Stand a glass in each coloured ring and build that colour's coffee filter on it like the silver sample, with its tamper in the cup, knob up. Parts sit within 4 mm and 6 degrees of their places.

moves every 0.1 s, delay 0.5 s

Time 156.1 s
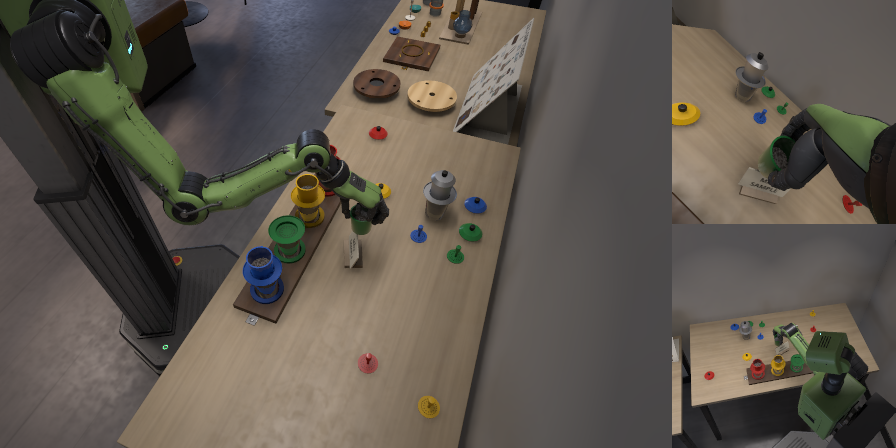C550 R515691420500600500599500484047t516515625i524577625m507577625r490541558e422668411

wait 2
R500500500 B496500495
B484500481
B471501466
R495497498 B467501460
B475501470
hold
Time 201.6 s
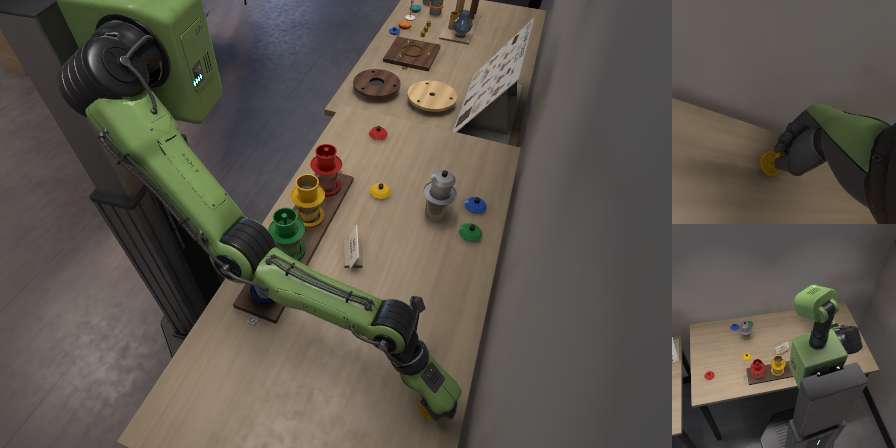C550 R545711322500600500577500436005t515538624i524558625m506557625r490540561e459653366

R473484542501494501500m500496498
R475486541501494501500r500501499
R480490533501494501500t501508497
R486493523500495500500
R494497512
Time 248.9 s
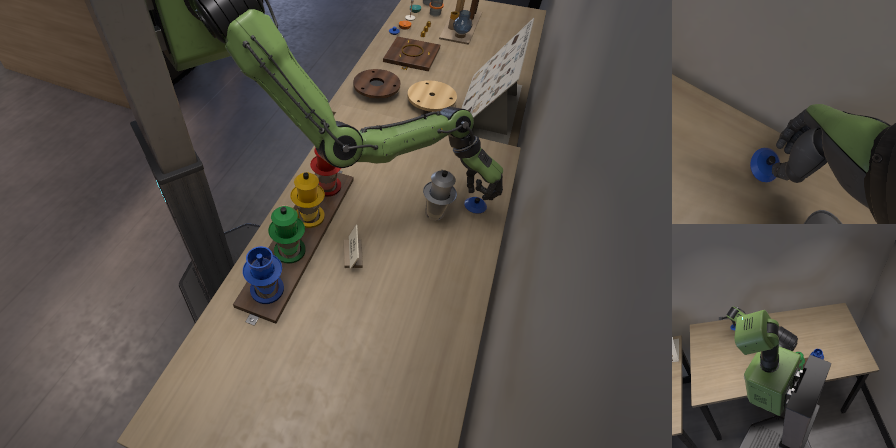C550 R594707454500600500588500453023t515528625i524565625m507565625r490540566e501656441

R499504500i500495500m500495500
Rt500503500i500495500m500495500
R500500500t500505500i500495500m500495500
Rt500502500i500499500m499499500
Rt501506498i499498499m499498499r500500499
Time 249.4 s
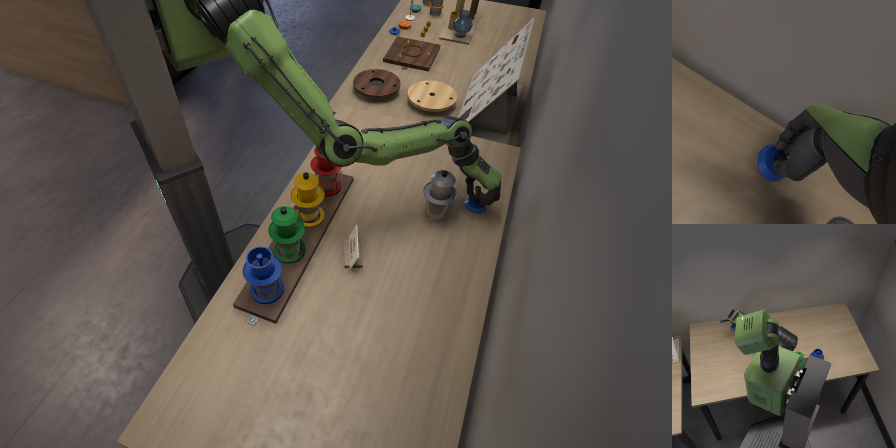C550 R595714455500600500591500459014t515533624i524561625m507561625r490540566e501657443

Rt501510496i499497498m499497497r500500497
Rt501509497i499496498
Rt500509497i499494498m500495498r500500497
R500498500t500508498r500500497
R500490500500502500500
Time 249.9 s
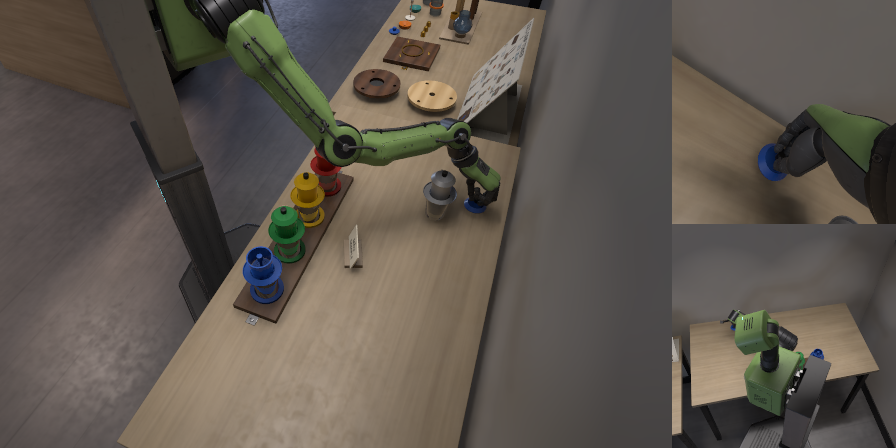C550 R594714455500600500591500459008t515535625i524557626m506557626r490540566e501657443

R499481502500503500500m500496499r500500497
R494471507500503500500
R487465512500503500500t501509497r500501497
R479465519500500500500
R473470525500497500500
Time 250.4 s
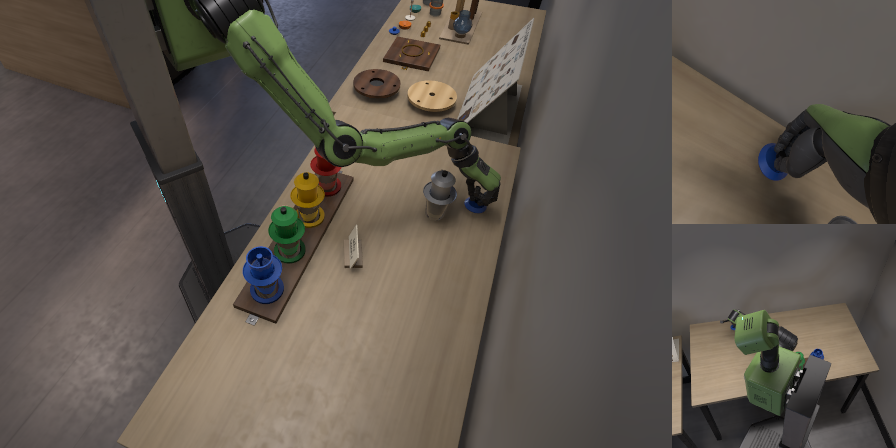C550 R594714455500600500591500458005t515536624i524557625m506556625r490540561e501657443

R471473529500494500500r500501499
R471473530500492501500
R471474530500491501500
R471474530500490501500
R470474530500488501500
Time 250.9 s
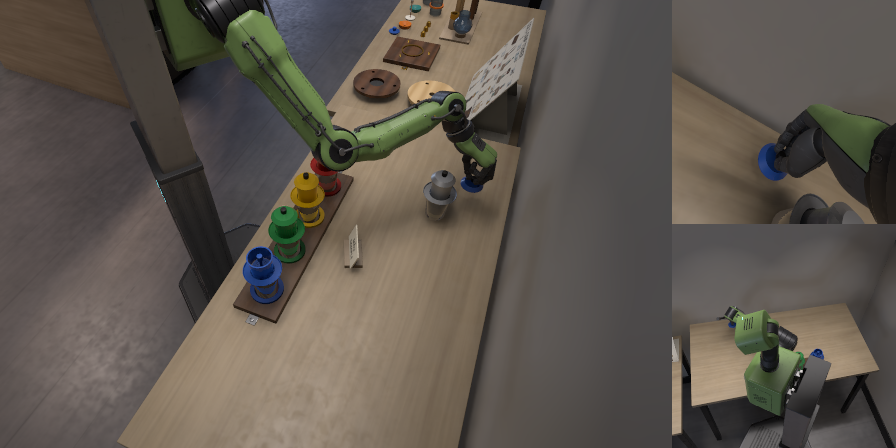C550 R588697461501600500590499456005t515536624i524557625m506557625r490541557e499657440

R471474530500487501500
R472474529500487500500
R474476527500488500500
R479482521500490501500
R486488515500493501500
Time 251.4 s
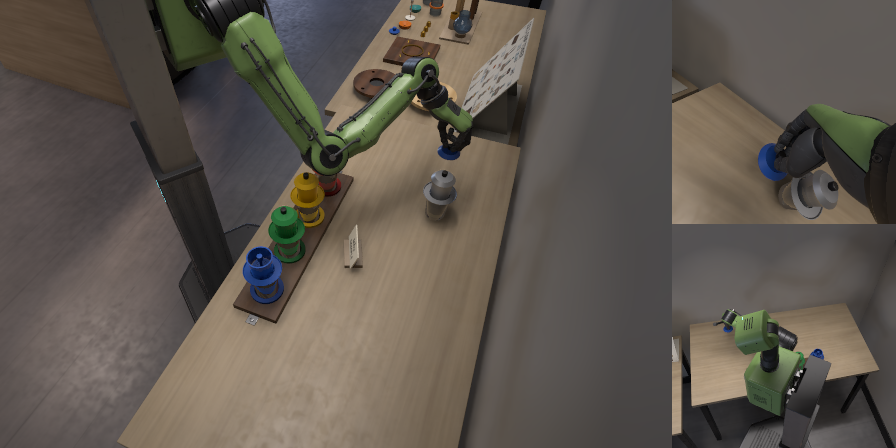C550 R572683476500600500595500470005t515536624i524557625m506557625r490542556e493662441

R493494508500496500500
R498498504
hold
hold
hold
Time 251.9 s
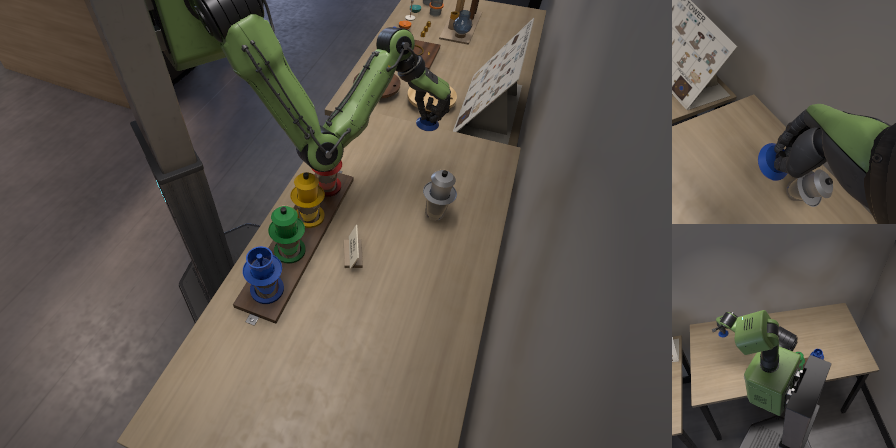C550 R559671488500600500600500491005t515536624i524557625m506557625r490542556e490665448

B495500493
B486500482
R498499498 B475501468
B466501455
R497498497 B458502445
B451503437
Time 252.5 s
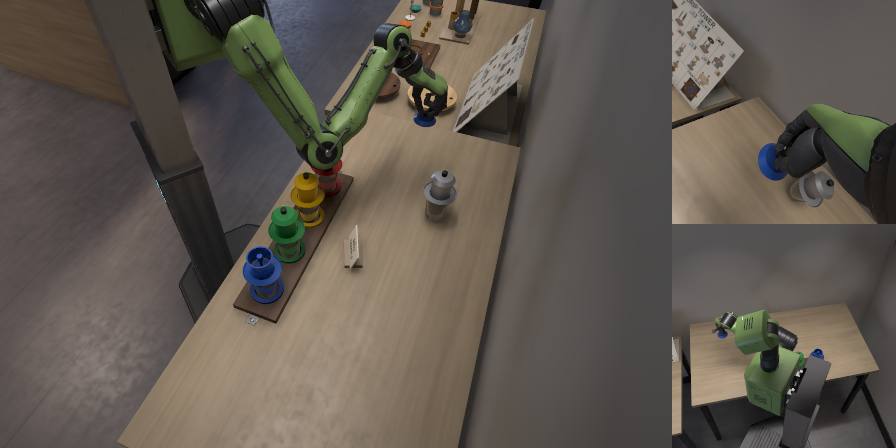C550 R558670490500600500600500494005t515536624i524557625m506557625r490542556e490665450

B446503431
R498499500 B442504427
B441504424
B441504424
B444504428
